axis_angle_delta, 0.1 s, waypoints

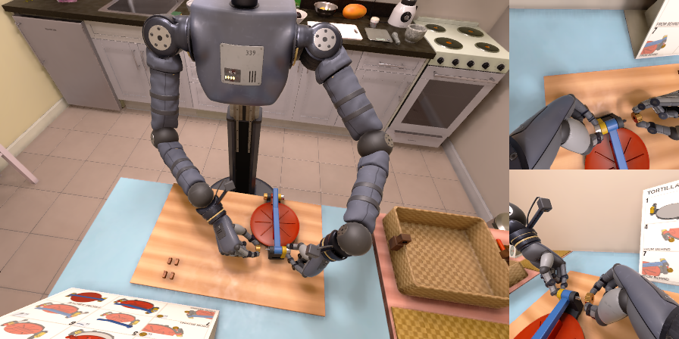R 537 80 78, 3 77 -63, 99 7 14, 8, tips 15 30 124, 15 61 125, 7 45 62, -10 43 56, -22 42 51. L 539 182 73, -58 -53 -62, -71 -3 70, 5, tips 15 -32 124, 16 -60 125, 7 -45 63, -10 -43 56, -22 -42 51. Camera 811 55 770, -64 1 -77, -5 100 5

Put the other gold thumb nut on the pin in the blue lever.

right position: -0.1 0.6 -0.4; rotation: 0.29 0.52 -0.80 0.9; gripper: 0.0; thumb: 0.1 1.2 -0.3; index: 0.2 -1.2 -0.3; middle: 0.0 -0.1 0.1; ring: 0.1 -0.1 0.1; little: 0.1 -0.1 0.1
left position: -0.3 -0.1 -0.1; rotation: 0.18 0.49 -0.86 0.8; gripper: 0.0; thumb: 0.5 -3.9 -2.0; index: 0.9 3.9 -2.4; middle: 0.0 0.0 0.0; ring: 0.0 0.0 0.0; little: 0.1 0.0 0.0
